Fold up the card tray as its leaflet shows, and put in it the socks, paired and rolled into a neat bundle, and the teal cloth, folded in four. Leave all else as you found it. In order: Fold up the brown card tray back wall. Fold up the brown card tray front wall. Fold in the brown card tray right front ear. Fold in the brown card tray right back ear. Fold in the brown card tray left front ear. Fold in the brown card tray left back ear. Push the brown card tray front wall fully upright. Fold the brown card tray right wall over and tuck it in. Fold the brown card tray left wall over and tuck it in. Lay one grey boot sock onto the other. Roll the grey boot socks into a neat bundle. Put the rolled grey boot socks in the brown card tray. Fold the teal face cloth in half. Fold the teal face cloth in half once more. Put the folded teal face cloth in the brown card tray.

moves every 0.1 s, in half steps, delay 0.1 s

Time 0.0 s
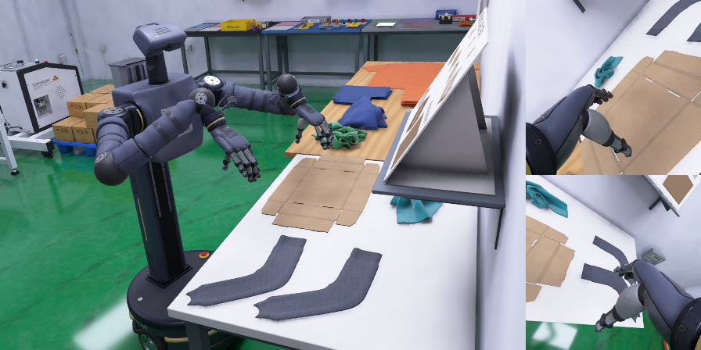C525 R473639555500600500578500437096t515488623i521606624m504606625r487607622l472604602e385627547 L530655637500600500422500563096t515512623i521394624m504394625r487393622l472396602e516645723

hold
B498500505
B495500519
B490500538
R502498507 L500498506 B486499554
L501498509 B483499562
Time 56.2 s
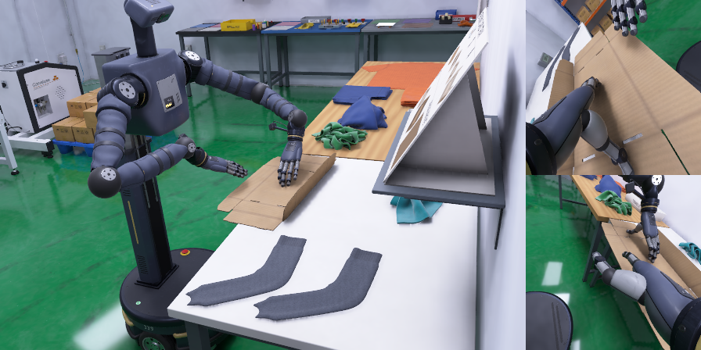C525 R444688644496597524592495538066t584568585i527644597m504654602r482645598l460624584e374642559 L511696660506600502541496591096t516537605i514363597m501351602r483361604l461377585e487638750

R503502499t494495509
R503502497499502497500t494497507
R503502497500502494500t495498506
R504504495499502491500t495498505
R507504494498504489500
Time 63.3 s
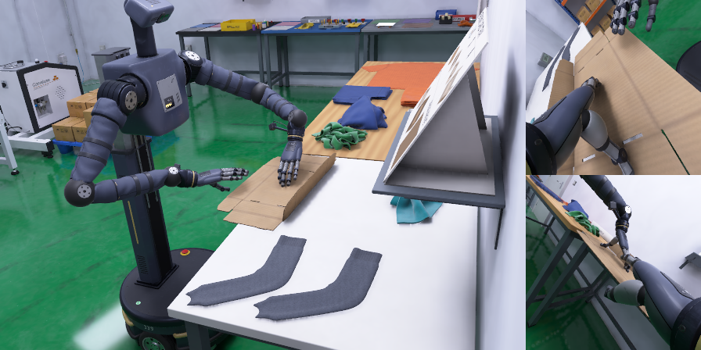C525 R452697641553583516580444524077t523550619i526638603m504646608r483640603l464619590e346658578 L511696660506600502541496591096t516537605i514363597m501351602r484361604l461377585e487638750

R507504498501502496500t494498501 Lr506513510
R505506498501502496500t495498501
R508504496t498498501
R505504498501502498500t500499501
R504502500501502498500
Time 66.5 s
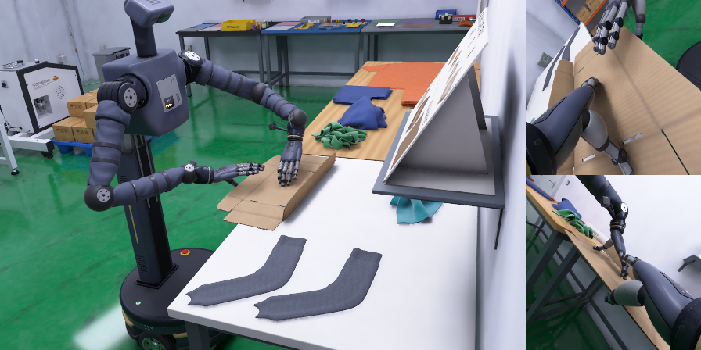C525 R468694643557581515578441522094t517534625i526638603m504646608r483640603l463622587e359664579 L511696660506600502541496591096t516537605i514363597m501351602r483361604l461377585e487638750

R503480497t497486501e511490487
R506480496t504487500e512490485
R509480493t511493499e514490486
R511482493t508497500e513492488
R511482493t505498500e513492488
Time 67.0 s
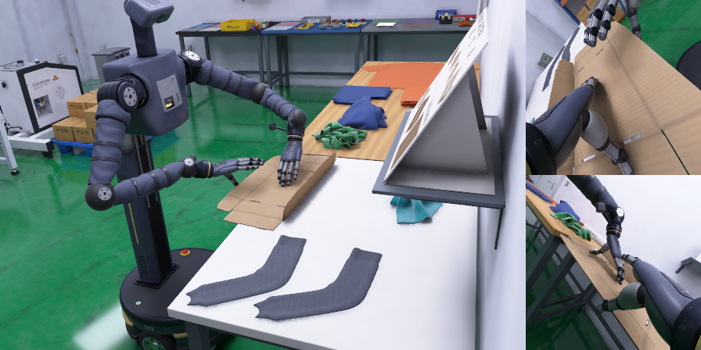C525 R469688642557581515578441522096t527511627i526638603m504646608r483640603l464621589e362661576 L511696660506600502541496591096t516537605i514363597m501351602r483361604l461377585e487638750

R510486495t502499500e512494491
R508490495t501499499e509496493 Lr507513510
Rt500500499e506498496
Rt499500500l499502498
Rt499499500
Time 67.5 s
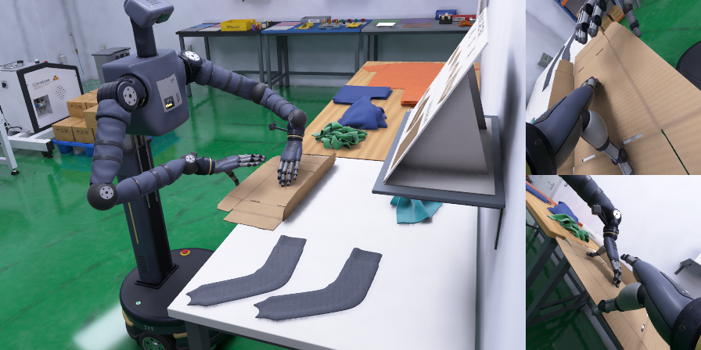C525 R470685642557581515578441522096t531506625i526638603m504646608r483640603l464621588e364660574 L511696660506600502541496591096t516537605i514363597m501351602r483361604l461377585e487638750

Rt500498500
Rt501498500l500499500
R503502499t501498500l500499501
hold
R498502499501500498500t484496499i496459522m500452517r504459519l508481516
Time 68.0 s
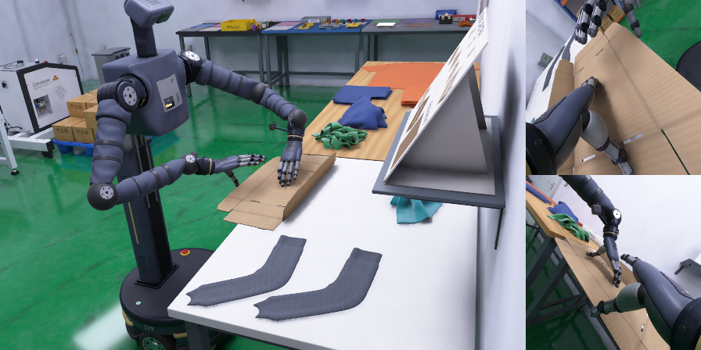C525 R470685642557581515578441522096t531503625i526638603m504646608r483640603l463621588e364660574 L511696660506600502541496591096t516537605i514363597m501351602r484361604l461377585e487638750

R492502499t484500499i495450523m500448517r504455519l509474519
R485504499501498496500t487501499i496457515
R480504497502498494500t494491500i499479503m500486501r501484502l503490505 Lr506513509
R475506499502498494500i500488500m500488500r501488500l501495502
R474506501502496494500i500489500m500488500r500488500l501489503
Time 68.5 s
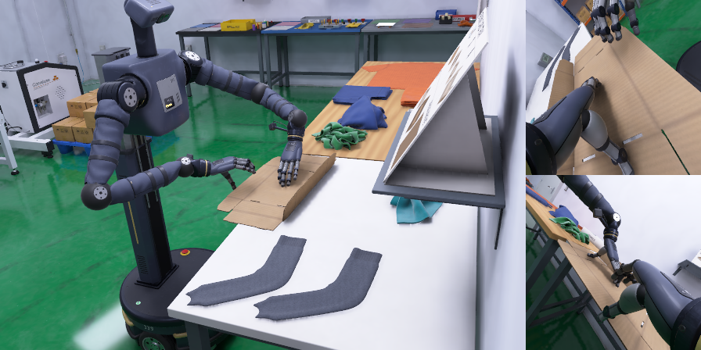C525 R465686642560578517575438522077t515496625i521584626m504592625r487590622l472595607e357660576 L511696660506600502541496591096t516537605i514363597m501351602r484362604l461377585e487638750

R478508501504496495500i500495500m500488500r500488500l500483502 Lr506511509
R481508499502496494500i500495500m500489500r500494500l500491501 Lr506508508
R482510502502498494500t500510502i500496500m500499500r500494500l500493500 Lr506507507
R486510503502498494500t500503500i500498500m500498500
R490508503503496492500t500509500m500497500r500497500
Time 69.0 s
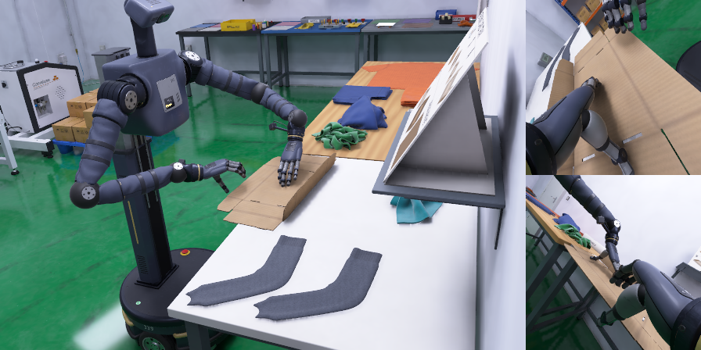C525 R460687643563575520571434523066t515497625i521575626m504580625r487578622l472580609e349660579 L511696660506600502541496591096t516537605i514363597m501351602r483360603l461377585e487638750

R493510502503496492500t500507499 Lr505507505
R493512502505496493500t500509499 Lr505505504
R495512502505496493500t500509500 Lr505504503
R495512502503498492500t500511500 Lr505506505
R496514505503498492500t500508500i500496500m500498500 Lr505508506
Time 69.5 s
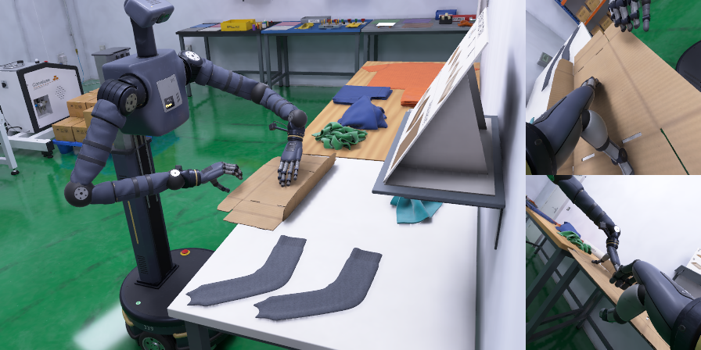C525 R458690644568569525565428524050t515511625i521576626m504575625r487576622l472578609e339664591 L511697660506600502541496591096t516537605i514363597m501350601r483359602l461377585e487638750

R498516506503496492500t501521497i500488498m500494499 Lr505510508
R498518506503496492500t500504500i500501500m500501500 Lr505511509
R500518506503498492500m500502500e479516569 Lr505510509
R502518507503498492500e485516569 Lr505509508
R502516507502498494500i500502500e492514557 Lr505508508
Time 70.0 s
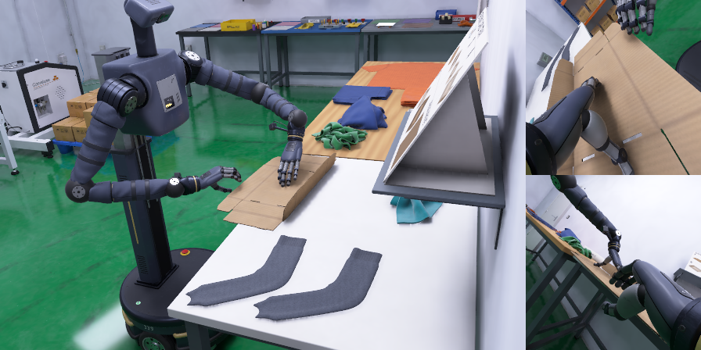C525 R457693646572564528559423524040t515520624i521574625m504575625r487576622l472578609e334668605 L511696660506600502541496591096t516537605i514363597m501350601r483360603l461377585e487638750

R502514505503498497500e496510539 Lr505509508
R504508501503498497500 Lr505510509
R503504499 Lr505512509
R501502498500500500500 Lr505511509
Lr505510508
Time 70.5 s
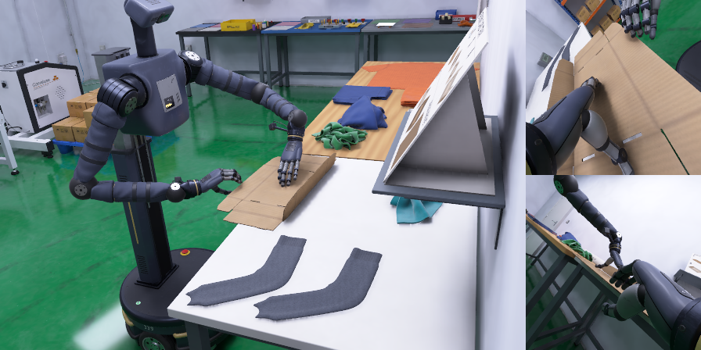C525 R457696647573561530556421523042t515518625i521575625m504575625r487576622l472578609e333670614 L511696660506600502541496591096t516537605i514363597m501351602r483360603l461377585e487638750

Lr505511509
R508500496
R517500495
R528500493
R537500492
R542500490 Lr505512509
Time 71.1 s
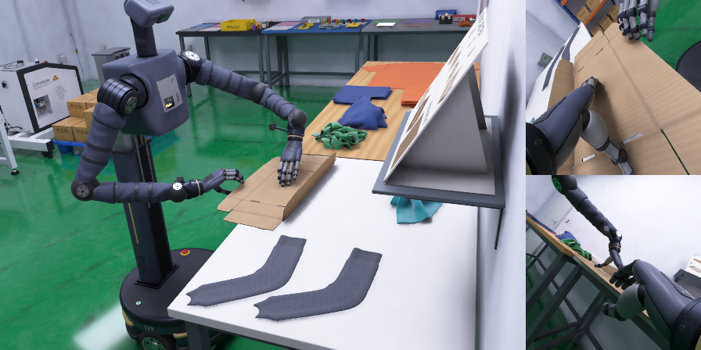C525 R461695647573561530557421523042t515518625i521575625m504575625r487576622l472578609e338672611 L511696660506600502541496591096t516537605i514363597m501351602r483361603l461377585e487638750

R545500489
R539500491
R532500493 Lr505513510
R521500495 Lr505512510
Lr505511509
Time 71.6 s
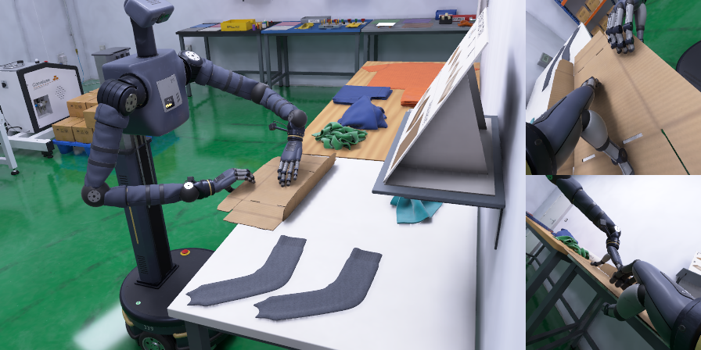C525 R471695645573561530557421523042t515518625i521575625m504575625r487576622l472578609e347674606 L511696660506600502541496591096t516537605i514363597m501351602r483361603l461377585e487638750

hold
hold
R503496499 Lr505512510
R503492499 Lr505513510
R501486498
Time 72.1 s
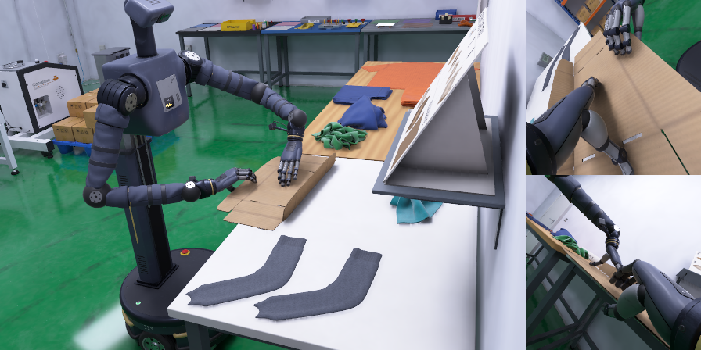C525 R471694644573561530557421523042t515518625i521575625m504575625r487576622l472578609e347674605 L511696660506600502541496591096t516537605i514363597m501351602r483361604l461377585e487638750

R501482498 Lr505512509
R503478499 Lr505512509
R503476499
R503476499
R503478499t500502499 Lr505513510
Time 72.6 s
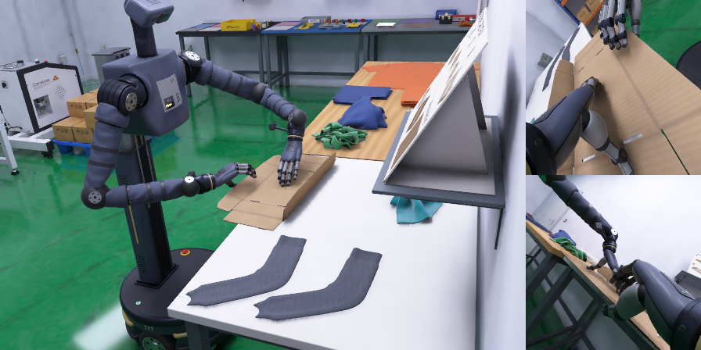C525 R471688645573561530557421523044t515516625i521575625m504575625r487576622l472578609e348672598 L511696660506600502541496591096t516537605i514363597m501351602r483361604l461377585e487638750

R503476497t499504499 Lr505512510
R505476498
R508478495t499506500
R508478495 Lr505512509
R507482494t499507500 Lr505510508
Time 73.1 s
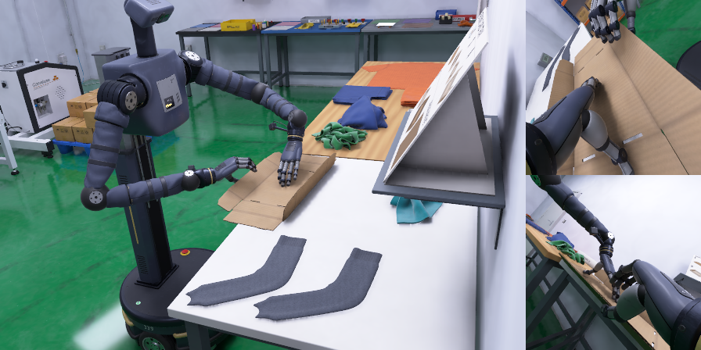C525 R472683644573561530556421523046t516515624i521575625m504575625r487576622l472578609e351670591 L511696660506600502541496591096t516537605i514363597m501351602r483361604l461377585e487638750

R506488496t499508499 Lr505509507
Rt498509499
Rt498510499
R501498496t498511499 Lr505510508
Rt498512499
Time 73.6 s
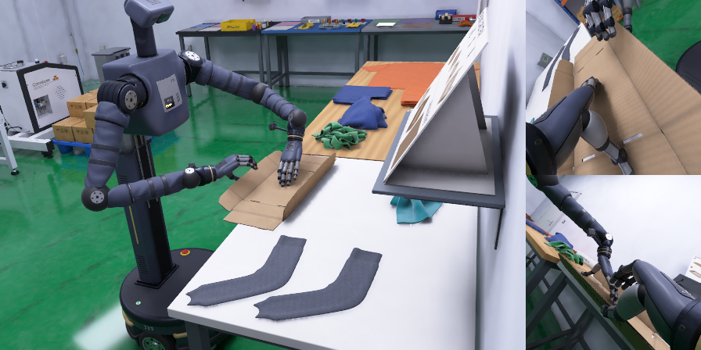C525 R473681644573561530557421523046t516515625i521575625m504575625r487576622l472578609e353668588 L511696660506600502541496591096t516537605i514363597m501351602r483361603l461377585e487638750

Rt498512499 Lr505511509
Rt498512499
Rt498512498 Lr505512509
R505496498t498512498
R508490496499500504500t498513498
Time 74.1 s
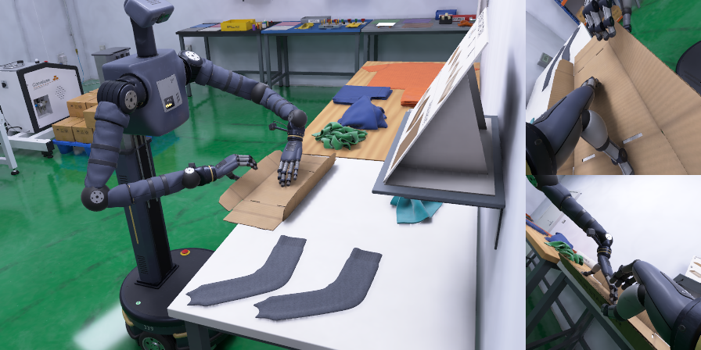C525 R473681644573561530557421523044t515516625i521575625m504575625r487576622l472578609e353668587 L511696660506600502541496591096t516537605i514363597m501351602r483361603l461377585e487638750

R515482495498500506500 Lr505513510
R520480492496500505500e554462435 Lr505511509
R522480491495500507500t499514498e558456434
R523482489497500509500e560456441 Lr505510509
R523486489496500511500e557458450
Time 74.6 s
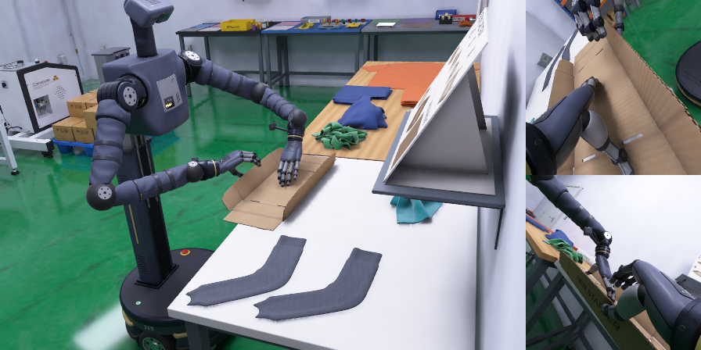C525 R476677642570565529561424524044t515516625i521575625m504575625r487576622l472578609e363661575 L511696660506600502541496591096t516537605i514363597m501351602r483361604l461377585e487638750

R524490487494500511500t499515497
R526492488494498511500 Lr505510508
R528494489494498511500 Lr505508506
R526498486494500511500 Lr505506505
R526500486494502511500t497511498
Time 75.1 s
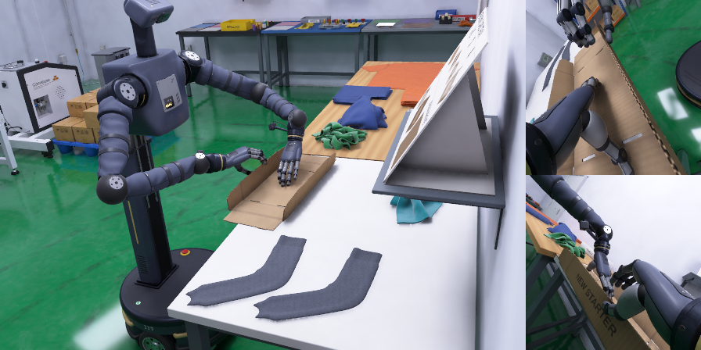C525 R481675640563573526568432528039t517521624i521575625m504575625r487576622l472578609e376651565 L511696660506600502541496591096t516537605i514363597m501351602r483361603l461377585e487638750

R526502486494500511500t496509498 Lr505507506
R526504486496500511500t495508499
R526508486496500511500t495506499
R526510488494500511500t494505499 Lr505508507
R524512487494500511500t494503499 Lr505509507
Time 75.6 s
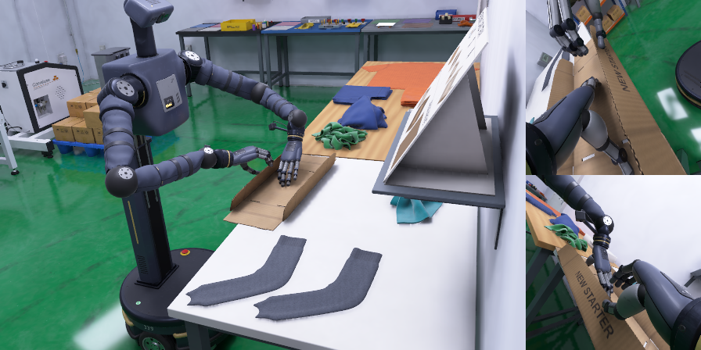C525 R486676638554581523575441530036t517524624i521575625m504575625r487576622l472578609e388643561 L511696660506600502541496591096t516537605i514363597m501350601r483360603l461377585e487638750

R524514487494500511500t494502499
R524516486494502511500t494501499 Lr505510508
R524518486494502511500t494500500 Lr505512509
R523518485495500509500t494499500 Lr505512510
R520516486495500507500t494498500 Lr505511509
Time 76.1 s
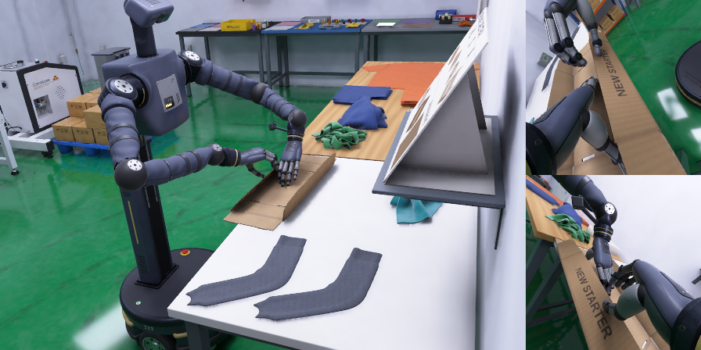C525 R490678637547586520579448532037t516523624i521575625m504575625r487576622l472578609e394639560 L511696660506600502541496591096t516537605i514363597m501350602r483361603l461377585e487638750

R513512488496500505500t494497500 Lr505509508
R508512490t493497500
Rt493496500
Lr505510509
Rt493495500 Lr505511509
R508512490t493494500 Lr505512510
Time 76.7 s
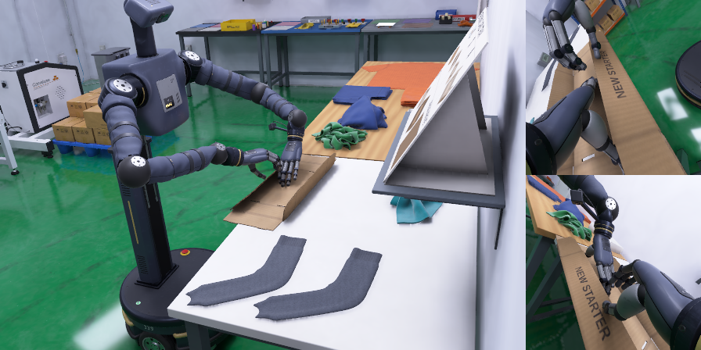C525 R492679636545587519581451533038t516522624i521575625m504575625r487576622l472578609e397637560 L511696660506600502541496591096t516537605i514363597m501350602r483360603l461377585e487638750

R508514490
R509516488t492493500 Lr506511509
Lr506511508
Rt492493501 Lr506510508
Rt492492501
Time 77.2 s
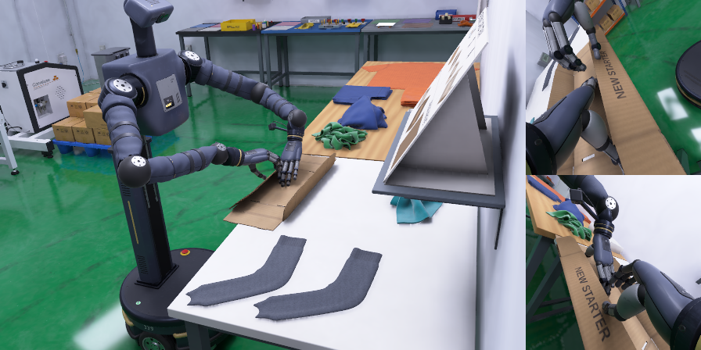C525 R492679636545587519580451533039t516521624i521575625m504575625r487576622l472578609e397637560 L510696660506600502541496591096t516537605i514363597m501351602r483361603l461377585e487638750

Lr506511509
Rt492491500 Lr506512509
Lr507513510
Rt491490500 Lr507514510
Lr507513510
Rt491489500 Lr507512510
Lr507511509
hold
Rt491489499 Lr507512509
Rt491488499 Lr506513510
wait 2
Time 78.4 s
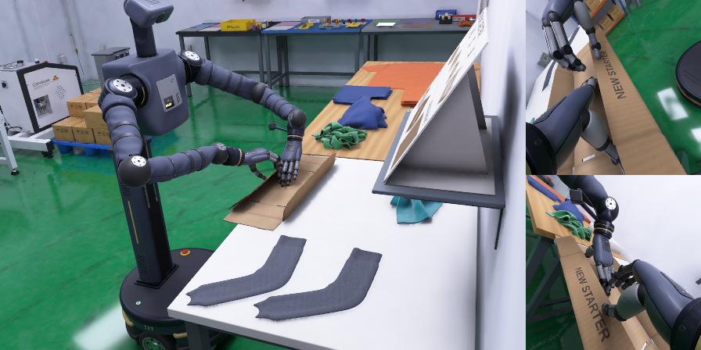C525 R492679636545587519580451533042t515518624i521575625m504575625r487576622l472578609e397637560 L510696660506600502541496591096t516537605i514363597m501351602r483361604l461377585e487638750

hold
hold
hold
Rt491492500
hold
Lr507513510
hold
Rt492493500
hold
hold
hold
hold
Rt492493500
Lr506513510
hold
Rt492494500
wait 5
Rt493494500
hold
Lr507513510
hold
R503514491
R498508493501502498500
R491502495501502496500
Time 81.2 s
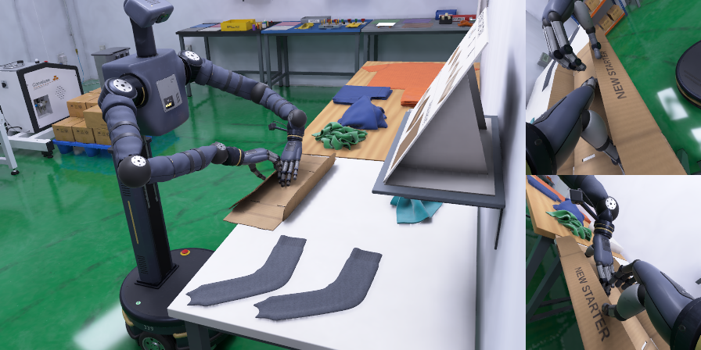C525 R492678636545587519581451533043t514518625i521575625m504575625r487576622l472578609e397636560 L510696660506600502541496591096t516537605i514363597m501351602r484361604l461377585e487638750

R485496499502500494500t494495499 Lr506513510
R479494505503500492500t497498499
R476496506502500494500 Lr505513510
R476500508502500494500t500501500
R475502510502500494500t501502500e476514502
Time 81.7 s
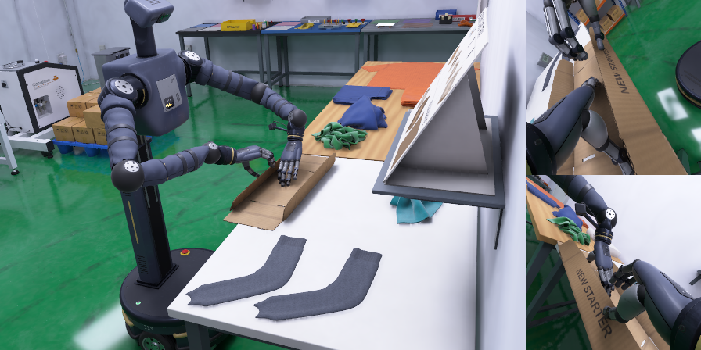C525 R486676638550584521578446532046t510514624i521575625m504575625r487576622l472578609e392639560 L511696660506600502541496591096t516537605i514363597m501351602r484361604l461377585e487638750

R472506511502500494500t502503500e475514504
R474510512502500494500t502503500 Lr504513510
R478512509t502503500
R485510507501500496500t503502500
R492508504
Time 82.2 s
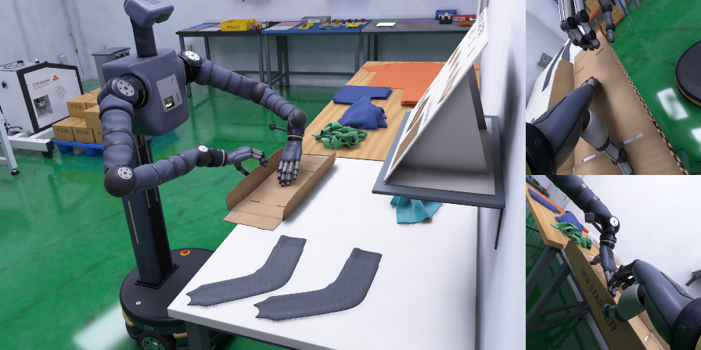C525 R479677641554581522575441531043t513518624i521575625m504575625r487576622l472578609e384644561 L511696660506600502541496591096t516537605i514363597m501351602r483361604l461377585e487638750

hold
hold
R501502498t500499500i500501500m500502500r500501500l500501500
R498502493t500491500i500510500m500510500r500509500l500510500
R495502485501500503500t500482500i500518500m500518500r500516500l500517498
R490502475500502504500t500476500i500524500m500523500r500521500l500520495 Lr505513510
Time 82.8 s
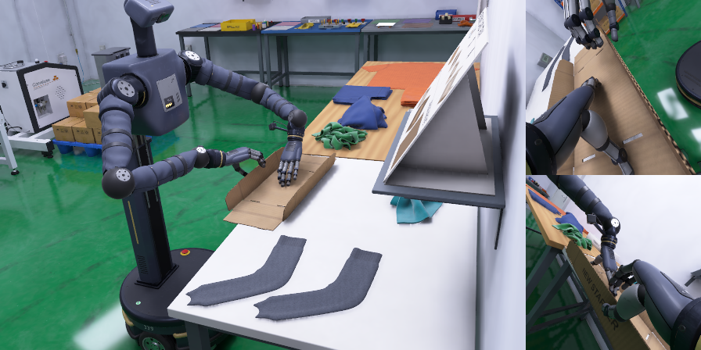C525 R478677641555581522575441531048t515516624i521578625m504578625r487579622l472581609e383645561 L511696660506600502541496591096t516537605i514363597m501351602r483361604l461377585e487638750

R486500469499502504500t501479499i500521499m500521500r500519500l500515494
R484502469499502504500l500509495
R486502467499502504500t500495499r500508499
R486502467499502504500m500502500
R486502467499502504500
